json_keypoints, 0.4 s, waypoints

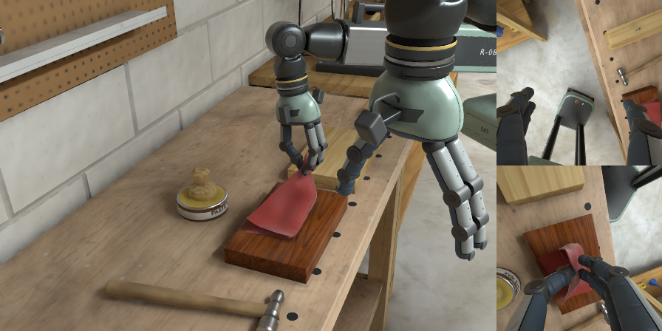R 580 -210 129, -9 15 -98, -52 83 17, 0, tips 0 -9 146, 12 7 148, -12 4 148. L 680 235 316, 0 0 -100, 37 -93 0, 126, tips 0 75 145, 12 -74 147, -12 -74 147. Camera 969 612 615, -28 -84 -47, -94 34 -5
{"right": {"points": [591.2, -227.9, 247.4, 585.3, -218.4, 127.5, 574.8, -201.8, 131.0], "thumb": [0.0, -9.0, 146.5], "index": [11.5, 6.6, 148.1], "middle": [-11.5, 4.1, 147.9]}, "left": {"points": [680.4, 234.8, 435.6, 707.6, 166.8, 315.7, 653.1, 302.3, 315.5], "thumb": [0.0, 75.1, 145.4], "index": [11.5, -74.1, 146.5], "middle": [-11.5, -74.1, 146.5]}}

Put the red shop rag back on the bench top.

{"right": {"points": [576.1, -194.8, 254.8, 555.2, -203.8, 136.6, 552.3, -184.0, 137.3], "thumb": [0.0, 8.0, 139.1], "index": [11.5, -7.2, 141.5], "middle": [-11.5, -9.3, 141.5]}, "left": {"points": [680.3, 234.6, 435.6, 707.6, 166.6, 315.8, 653.0, 302.1, 315.5]}}
